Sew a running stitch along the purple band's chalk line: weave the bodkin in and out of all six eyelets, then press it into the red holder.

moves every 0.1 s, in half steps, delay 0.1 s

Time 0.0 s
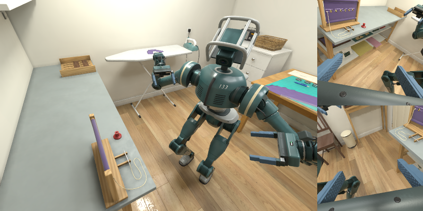C537 R513613449523550416403501474110e501654527 L591613337419540543545494589110e676642351

hold
R500496500 L500496500
R500488500e500488500 L500488500e500488500
R500476500e502476500 L500476500e500476500
R500464500e502464500 L500464500e500464500
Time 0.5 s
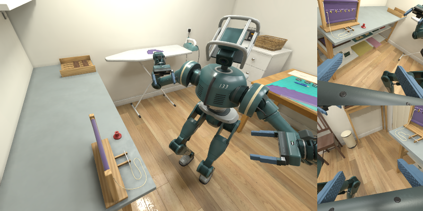C537 R513611449523550416403501474110e501652527 L591611336419540543545494589110e676641350

R500454500e496454500 L500454500e500456498
R500446500e492446502 L500446500e502448496
R500452500e496452502 L500452500e502452498
R500458500e500458500 L500458500e500458500
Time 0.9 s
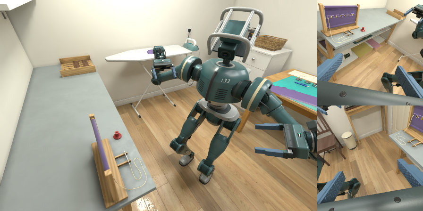C537 R513601449523550416403501474110e500643528 L591601336419540543545495589110e676632350

R500460500e502460500 L500460500e500460500
R500458500e500458500 L500458500e500458500
R500456500e500458500 L500456500e500458500
R500456500e500456500 L500456500e500458500
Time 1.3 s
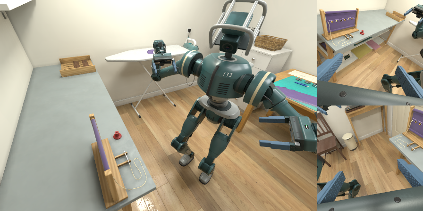C537 R513592449523550416403501474110e500634528 L591592336419540543545495589110e676622350

R500458500e500458500 L500458500e500458500
R500462500e502462500 L500462500e500460502
R500460500e500460500 L500460500e500460500
R500460500e500460500 L500460500e500460500
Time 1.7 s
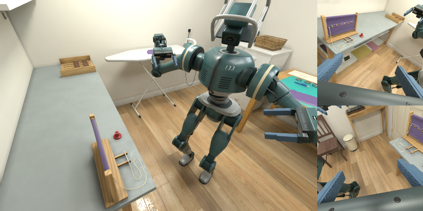C537 R513583449523550416403501474110e500625528 L591583336419540543545495589110e676613350

R500460500e500460500 L500460500e500460500
R500462500e502462498 L500462500e500462502
R500460500e502462498 L500460500e500460502
R500464500e506466498 L500464500e500462502
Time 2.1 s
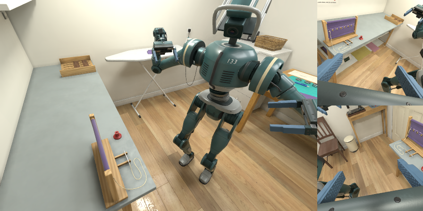C537 R513575449523550416403501474110e500616528 L591575336419540543545495589110e676605350

R500474500e508474498 L500472500e498470504
R500486500e506488498 L500486500e498486504
L500496500
hold
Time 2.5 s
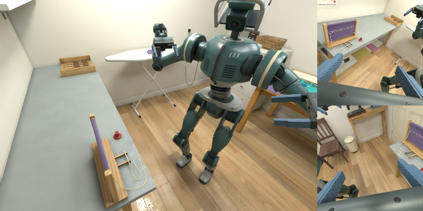C537 R513570449523550416403501474110e501611527 L591570336419540543545495589110e676599351

hold
hold
R500500500
B503500499
B510501496
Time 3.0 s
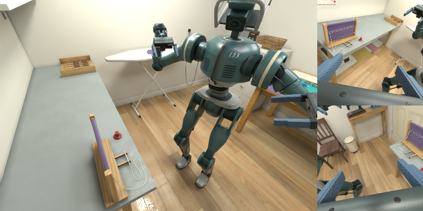C537 R513570449523550416403501474110e501611527 L591570336419540543545495589110e676599351

B521502491
B532503487
B542504483
B550504479
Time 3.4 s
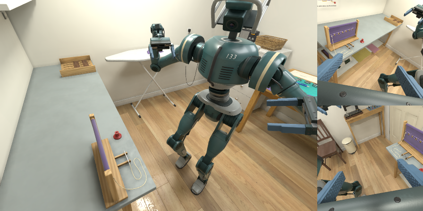C537 R507570444520550416403501477110e498611523 L581570329420540545547495588110e668599343

B557505476
B562505474
B566505473
B568505472
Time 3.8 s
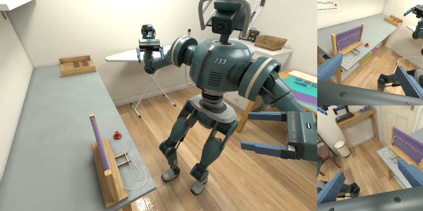C537 R489570432514550414401501484110e487611513 L556570312424540551554495584110e645599321

B569505472
B567505472
B563505473
B559505475
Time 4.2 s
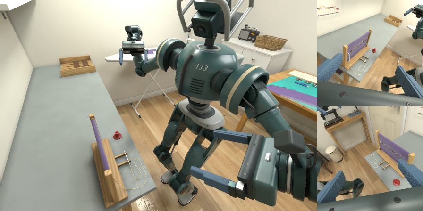C537 R468570420507550414400502493110e472611500 L524570295428540557560494579110e614599296

B553504478
B546504481
B537503485
B527503489
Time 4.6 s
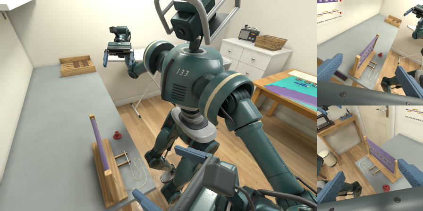C537 R451570412502550413400502499110e460611492 L499570284432540562565494575110e588599278

B516502493
hold
hold
R502500502500500500460 L502500504500500500460 B500500500
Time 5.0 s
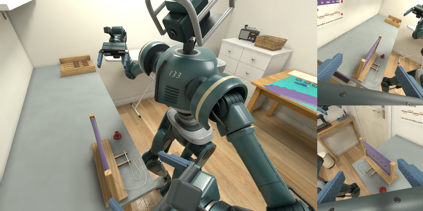C537 R447570410500550413400502500110e456611489 L493570281433540563567494574110e578599272

R496504492500496502460 L498508508498502500460
R490508482500492504460 L492520518496502498460
R483512468498484508460 L489534538494506496460
R477518456496476510460 L487548558492508494460
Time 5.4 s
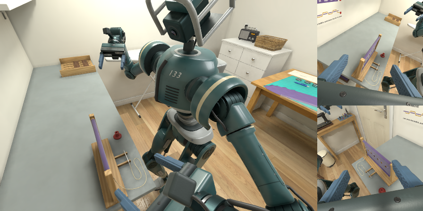C537 R446571408503550413400499496084e456611488 L492573284434542563567495574084e578600273

R469524443496470514460 L481564572488510492460
R465528435498466516460 L479574582486512490460
R465530433498464518460 L480576586486512490464
R465530435496464516464e453496455 L479574584486512492500
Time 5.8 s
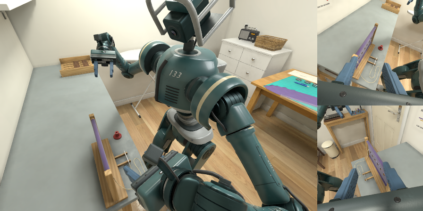C537 R440577395518549415404489473048e450608486 L488586300442551564573497568048e579603275

R463530435494464516500 L479574582488512492500
R463530433496464516500 L477576578488512492500
R463532433496464518500 L475582574488510492500
R463532433496464518500 L475586568488508494500
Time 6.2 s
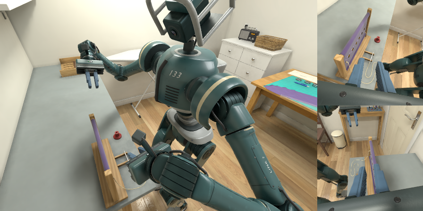C537 R432583381535550421417478449016e440608474 L483603317451561563579499562026e577604275

R463532433496464518500 L473590562490508494500
R465530433496464518500 L471592561492508494500e456554523
R465532435496464516500 L469594559492506494500e455560533
R465532437496466516500 L471594559490506494500
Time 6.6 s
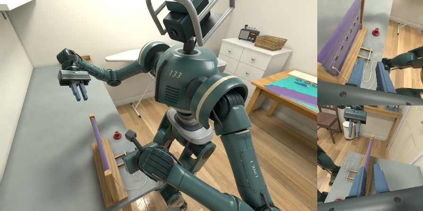C537 R425590367549553431437467430016e432608456 L477622331458567561582500557026e568612277

R473536438496466518500 L471594557490506494500
R485540440498464518500 L471592557490506494500
R501548446498464518500e487478444 L473590554492508496500
R515554450496466518500e493484454 L475584552492508496500
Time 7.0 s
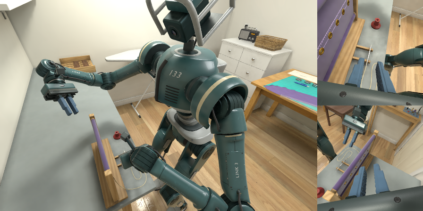C537 R420598354559558444462459417016e427604439 L471642343464573558585500552026e559623285

R527560454496466516500 L479570542492504496500
R533562453496464516500e503496454 L483548530494502498500
R535564455496464518500e499490456 L490528516498502498500
R533562455496466518500 L496512506
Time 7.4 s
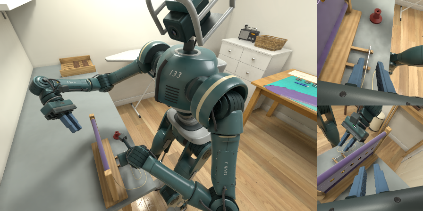C537 R426611344565564459490454412016e427602428 L467656352468576556587500549026e553630292

R533564455498464516500
R531562457498464516500
R529558459496468516500
R525552464496472514500
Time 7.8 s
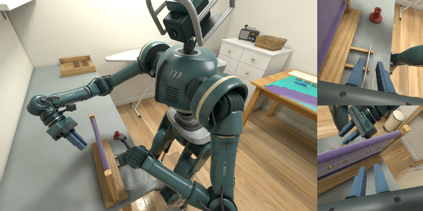C537 R433624335565571475519452414016e429600417 L467657352469577556587500549026e552630293

R518536474498480510500
R512522484498486508500
R504512494
hold
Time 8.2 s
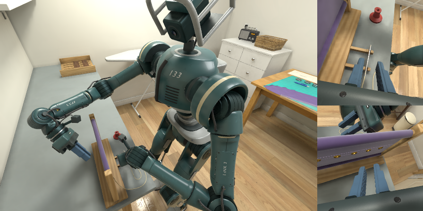C537 R436631330563575483534453419016e431600408 L467656352469577556587500549026e552630293

hold
hold
L500500502e496490488
Le487472462
Le481456446
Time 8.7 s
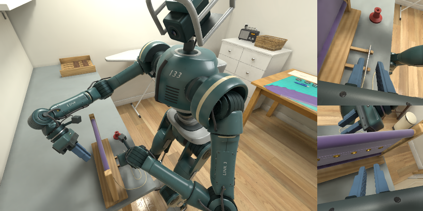C537 R436631330563575482534452419016e432600408 L467656352469577556587500549026e552630292

L502500500e479448444
R500498498 Le477446448
Le473446454
L502500500e471446460
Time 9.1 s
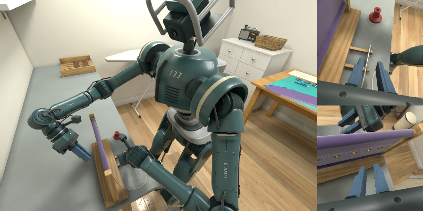C537 R436631330563575482534452419016e432600408 L467656352468577556587500549026e547620281

Le471446464
L502500502e469446469
Le468446473
L500500500502502498500e468448477
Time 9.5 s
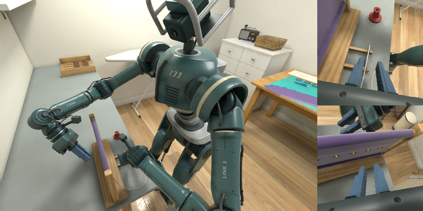C537 R436631330563575482534453419016e432600408 L467657352468577556587501549026e542608273

L500500500e466446481
Le466446483
L502500502e466446487
Le466446489
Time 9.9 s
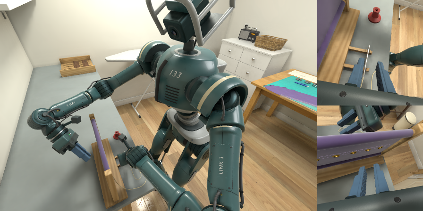C537 R436631330563575482534452419016e432599408 L467656352469577556587500549026e535597268

Le474460494
hold
hold
hold
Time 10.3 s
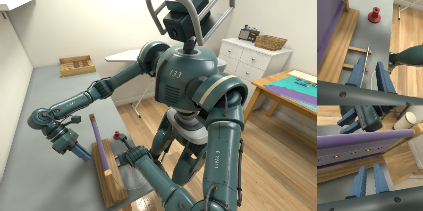C537 R436631330563575482534452419016e432599408 L467656352469576556587500549026e530589267

L496510504498500500489
L492522508498498498500
L486534512498498498500
L484540512
